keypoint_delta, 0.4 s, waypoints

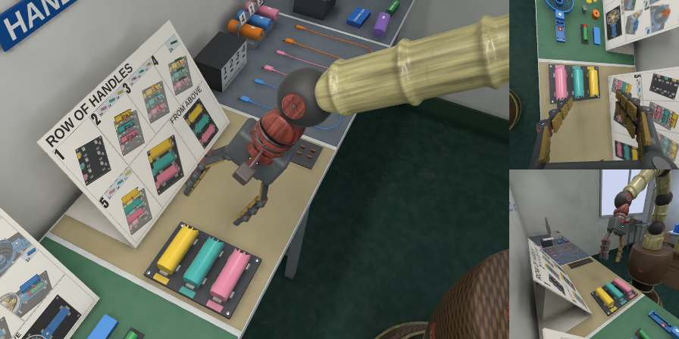R -53 671 456, -48 88 -3, -80 -42 42, 90. Camera 864, 2 79 62, 100 -2 0

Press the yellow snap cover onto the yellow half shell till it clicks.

done
